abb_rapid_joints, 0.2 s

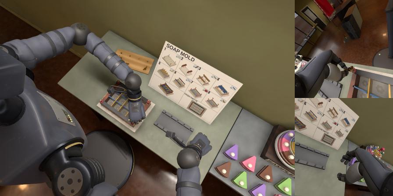R joints 99 87 -124 124 -138 44 -121, 440 -372 198, -1 0 -100, 100 -1 -1, 36, tips 15 21 125, 24 72 126, 6 72 126, -10 40 66, -21 39 59. L joints 65 14 -98 95 98 -51 -57, 328 -100 122, -4 -6 -100, 58 81 -7, 0, tips 15 -39 124, 17 -52 126, 6 -45 63, -10 -42 56, -22 -42 50. Torso joints 878. Base. Camera 200 -334 1054, 25 28 -93, 75 -66 1
T_ROB_R: MoveAbsJ [98.6,87.3,-124.5,124.1,-138.2,44.0,-120.8], vmax, fine, tool0;
T_ROB_R: g_MoveTo 35.8;
T_ROB_R: Set_thumb [14.8,21.4,124.8];
T_ROB_R: Set_index [24.3,72.3,125.5];
T_ROB_R: Set_middle [6.3,72.2,125.8];
T_ROB_R: Set_ring [-9.9,40.2,65.8];
T_ROB_R: Set_little [-21.0,38.7,59.4];
T_ROB_L: MoveAbsJ [65.0,14.3,-98.1,94.7,98.1,-50.5,-56.6], vmax, fine, tool0;
T_ROB_L: g_MoveTo 0.0;
T_ROB_L: Set_thumb [14.9,-38.6,124.2];
T_ROB_L: Set_index [16.9,-52.4,125.6];
T_ROB_L: Set_middle [6.2,-44.7,63.1];
T_ROB_L: Set_ring [-10.0,-42.5,55.8];
T_ROB_L: Set_little [-21.9,-42.1,50.5];
Set_torso [878.3];
Set_base [0.0,0.0,0.0];

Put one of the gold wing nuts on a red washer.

T_ROB_R: Set_thumb [15.0,21.5,124.8];
T_ROB_R: Set_middle [6.3,72.3,125.8];
T_ROB_R: Set_ring [-10.0,40.3,65.8];
T_ROB_R: Set_little [-21.4,39.0,58.7];
T_ROB_L: MoveAbsJ [64.2,13.6,-98.4,93.6,97.8,-50.5,-57.6], vmax, fine, tool0;
T_ROB_L: Set_thumb [17.3,-49.4,120.5];
T_ROB_L: Set_index [18.5,-42.7,121.9];
T_ROB_L: Set_ring [-10.0,-43.0,55.7];
T_ROB_L: Set_little [-21.4,-41.6,50.7];
